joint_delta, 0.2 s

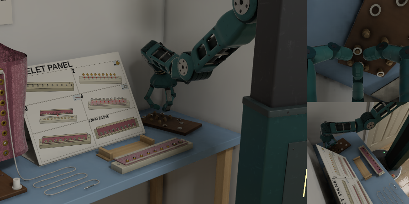R joints -8 43 52 -37 -81 -110, 633 14 788, 0 0 -100, -49 87 0, 20, tips 0 -18 136, 16 9 136, -15 9 136. Torso joints 617. Base. Camera -1028 729 1391, 88 -36 -30, -37 -93 3

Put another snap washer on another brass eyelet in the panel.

R500500489499509507501i499500500m500500500 B500500500
